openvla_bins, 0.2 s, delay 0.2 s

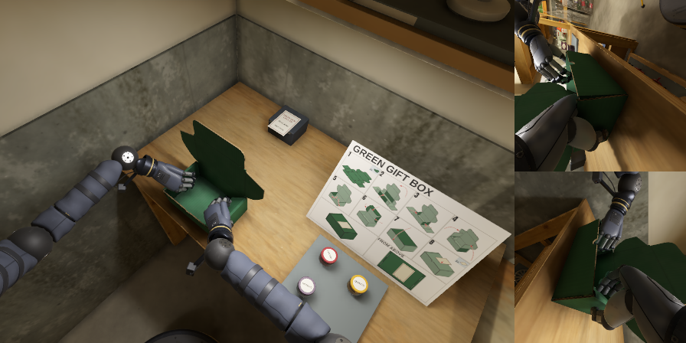R -97 142 871, 31 10 94, -58 -77 27, 29, tips 14 26 123, 20 68 124, 4 71 124, -13 74 122, -27 75 109. L -244 34 979, 38 -1 92, -74 -60 30, 4, tips 14 -37 124, 21 -56 124, 4 -56 124, -12 -56 121, -27 -59 109. Base. Camera 1714, 3 -56 -83

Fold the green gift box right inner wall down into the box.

130 130 131 119 142 117 23 129 132 127 128 126 127 128 127 128 128 128 128 128 128 128 128 128 128 128 128 128 0 128 128 128 128 128 128 128 128 128 128 129 128 128 128 128 128 128 128
